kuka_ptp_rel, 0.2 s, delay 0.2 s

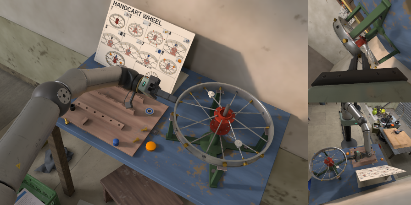R joints -21 88 -35 42 -51 85 67, 727 -111 129, 1 -100 1, 58 0 -82, 12. Torso joints 549. Camera 37 -334 916, 61 26 -75, 48 -87 9

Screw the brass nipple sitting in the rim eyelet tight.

PTP_REL {A1 -0.29, A2 -0.01, A3 -0.74, A4 0.25, A5 0.89, A6 -0.45, A7 6.92}
GRIP(9.9)
